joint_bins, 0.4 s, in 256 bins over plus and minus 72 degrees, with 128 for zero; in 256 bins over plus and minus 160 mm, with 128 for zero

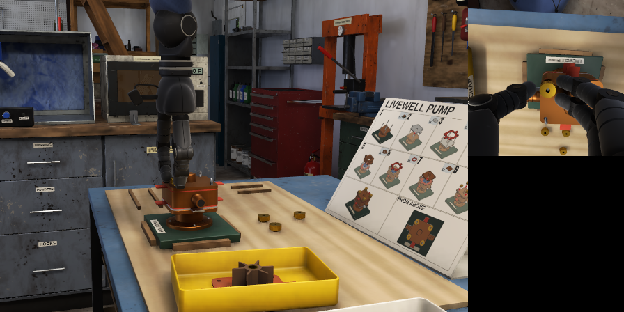R joints 117 22 -111 132 -66 12 119, 526 -15 137, 1 0 -100, 19 98 0, 28, tips 0 -26 177, 15 24 178, -15 25 178. Torso joints 657. Base. Camera 152 -927 331, 47 87 -16, 88 -47 1

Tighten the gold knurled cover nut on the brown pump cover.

130 127 126 127 130 129 54 47 128 128 128 128 128 128 128 128 128 127 128 128 128
